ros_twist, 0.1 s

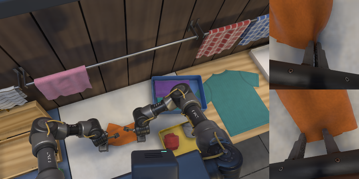R 346 -87 30, 5 2 -100, 97 -22 5, 38. L 355 123 24, -1 -5 -100, -98 22 0, 5. Camera 109 27 1284, 39 -13 -91, -31 -95 0

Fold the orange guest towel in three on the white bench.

right_twist: {linear: {x: 0.008, y: 0.001, z: -0.019}, angular: {x: -0.03, y: -0.04, z: 0.01}}
right_gripper: {position: 0.038}
left_twist: {linear: {x: 0.000, y: 0.000, z: 0.000}, angular: {x: 0.00, y: 0.00, z: 0.00}}
left_gripper: {position: 0.004}
